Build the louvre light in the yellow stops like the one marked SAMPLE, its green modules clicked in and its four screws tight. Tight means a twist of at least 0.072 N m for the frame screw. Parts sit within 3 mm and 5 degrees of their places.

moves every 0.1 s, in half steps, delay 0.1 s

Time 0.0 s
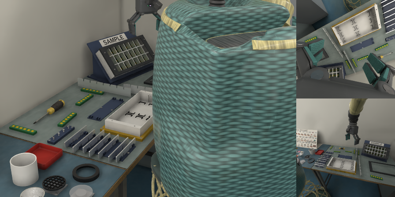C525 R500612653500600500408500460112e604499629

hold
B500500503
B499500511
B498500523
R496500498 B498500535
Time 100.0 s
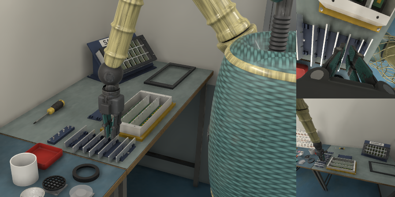C525 R470685566500600500591500459013e509515564

R498530500
R502516500
hold
hold
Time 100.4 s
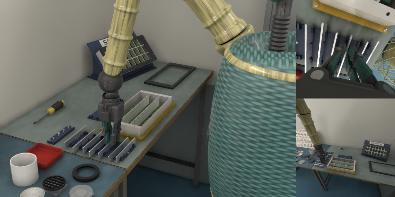C525 R470690566500600500591500459013e505518564

R500500498500498500487
hold
hold
hold
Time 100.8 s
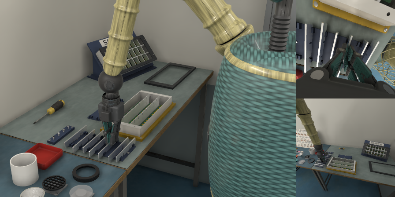C525 R470690566500600500591500459003e505518564

R502498500500500500500
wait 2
R500500498
hold
R500496500
R500476500
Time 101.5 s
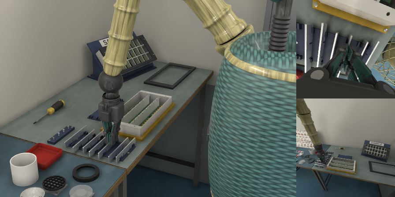C525 R470690566500600500591500459003e506517564

R502454500500496500500
R505434511500484502500
R507428523500470500500
R513452540500452498500
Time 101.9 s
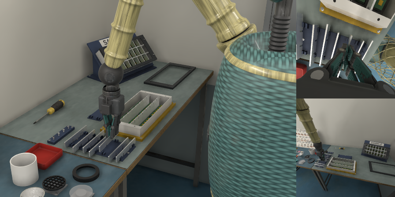C525 R470679568499600500594500467003e518509568

R516484552502436500500
R517500557502430500500e530504570
R517500557502428500500e529506572
R517498555502428500500e535508577
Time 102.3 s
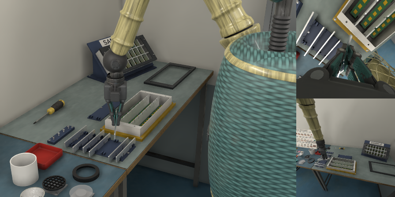C525 R474675581500600501597500522003e526508585

R519500557502430500500e539512579
R517502557502430500500e544516580
R517500555502430500500e550518583
R518500553502434500500e551520579
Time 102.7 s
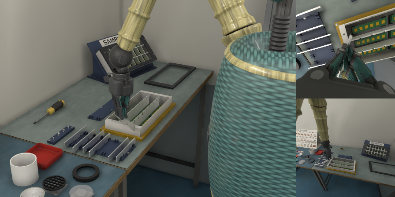C525 R478675592499600501576500565003e537512604

R514502546502440500500
R510506533502456500500
R507508521502472500500
R503504510500486500500
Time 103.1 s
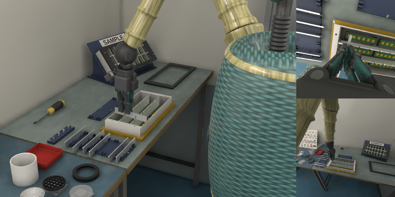C525 R481676601498600502545499589003e544516616

R502500502
hold
R500500498
hold
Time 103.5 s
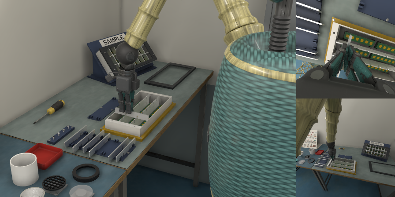C525 R481676602498600501542500591003e545517617

hold
R487502504501498504500
R477506507503498506500
R483510504
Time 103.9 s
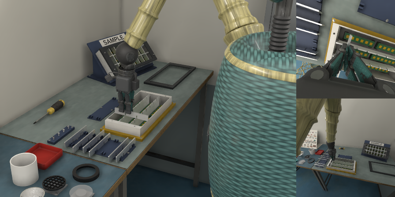C525 R479677603496600502541500591003e543517616

R494512501
R502508500
R506502499
R502506496499500496500
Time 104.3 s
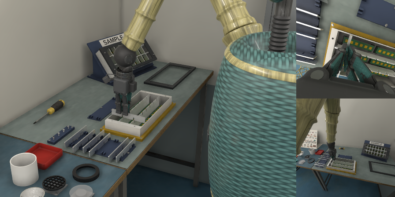C525 R478679603495600503541500591003e541517615

R498512498497500492500
R498516502497500492500
R498516502
R500518498
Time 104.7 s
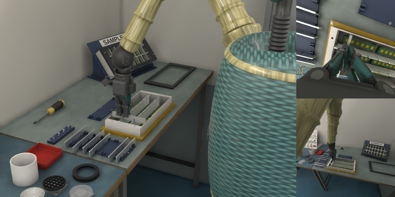C525 R478682604500600501541499591003e539522619

R500524498
R500518500
hold
hold
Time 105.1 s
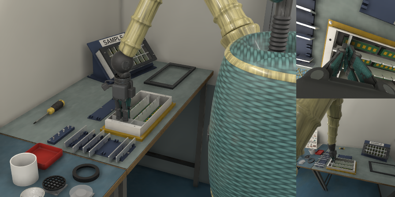C525 R478685603500600501541499591003e535523618

hold
hold
R500500500
hold
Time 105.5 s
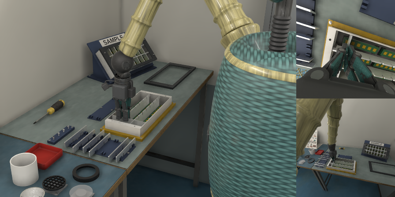C525 R478685604500600501541499591003e535523618

hold
hold
R500500498500500500510
R500500498500500500507
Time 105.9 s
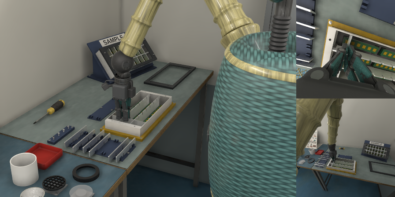C525 R478685603500600501541499591009e535523618

hold
hold
R500498500
R498478498500504500500
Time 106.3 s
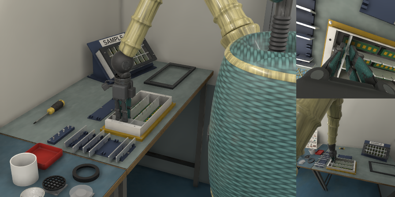C525 R478685603500600501541499591013e535523618

R493452491500512500500
R485452478500532500500
R474472465500552500500
R465490457500562500500
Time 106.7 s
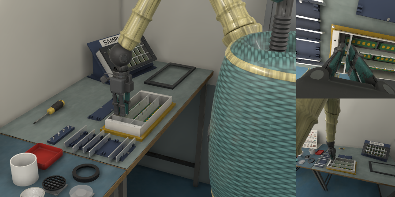C525 R475677599500600501561499579013e537517612

R463498457500566500500
R467498460500566500500
R467498458500566500500
R465498457498566500500
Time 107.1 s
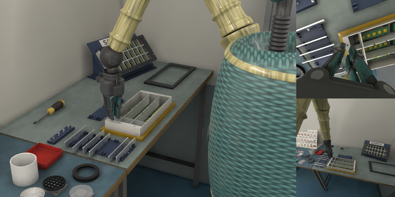C525 R466677588501600501594499533013e525514596

R465500457498566500500
R465500457500566500500
R467500458500566500500
R469504460500562502500
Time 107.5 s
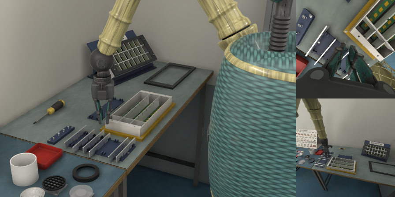C525 R459677580501600500599499489013e517513581

R472512466500556502500
R481524477500538500500
R489530489500520500500
R497522496
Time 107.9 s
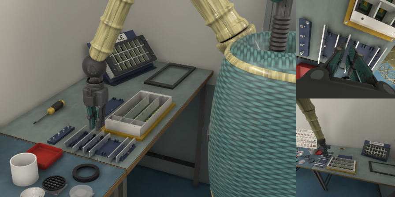C525 R455681575500600500591500459013e509516571

R500508500
hold
hold
R502516500
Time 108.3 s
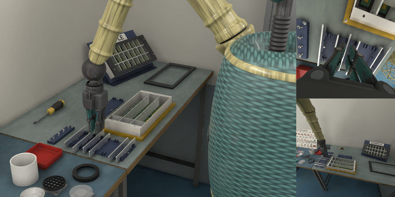C525 R455683575500600500591500459013e508517571

R504532500
R502536500
R500528500
R500516500
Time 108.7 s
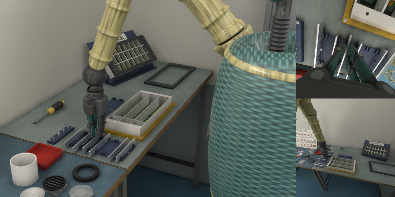C525 R455690575500600500591500459013e503522572

hold
hold
R500498498500500500487
hold
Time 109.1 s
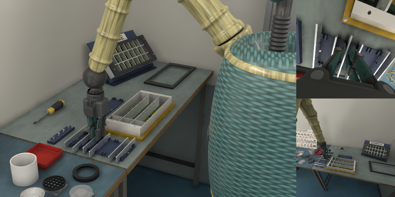C525 R455690575500600500591500459005e503522572

hold
hold
hold
hold
R502476500e515484494
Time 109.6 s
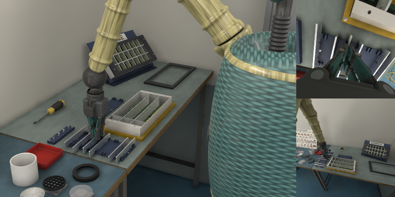C525 R455690575500600500591500459003e503522572

R502452502500498500500e535466494
R511432511500486500500e555456511
R521428523500470500500
R532454538500450500500
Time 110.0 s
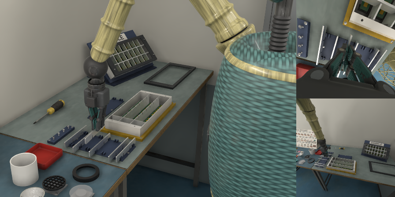C525 R457677577500600500595500470003e514513574

R542484550500434500500
R545498556502430498500
R547500556502430498500
R548500554502428500500
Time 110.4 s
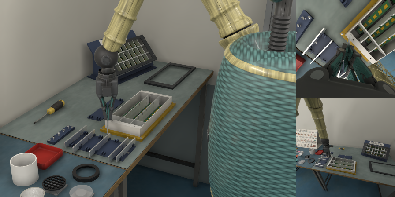C525 R467675589500600501598500522003e526512592

R546500554502428500500
R547502556502428500500
R546500554502430500500e565512575
R544500550502434500500e566514569
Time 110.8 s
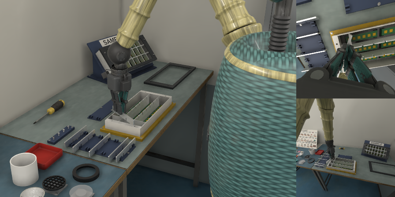C525 R479675603499600501567500574003e540514610

R537500545502442500500e563518564
R528506534502456500500e544518550
R519508523502470500500e524512531
R509506509500486500500e508506513
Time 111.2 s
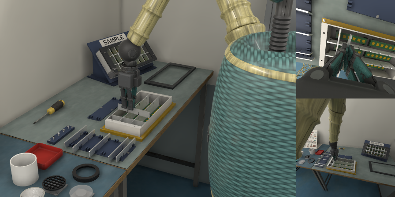C525 R484676610498600502543499590003e551518622

R502502500500496500500e502502502
hold
hold
R491500507502502502500
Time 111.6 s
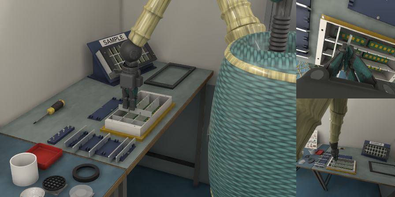C525 R484676610498600502541499591003e551518622

R482504512501502504500
R487510506
R498512502
R502508498
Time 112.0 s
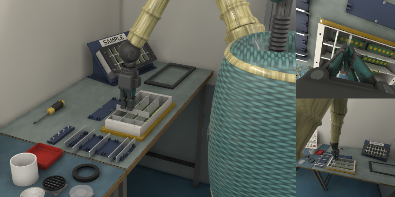C525 R482678612496600502542500591003e549519622

R504502497
R500506498499500496500
R498512502497500492500
R498514502497500492500
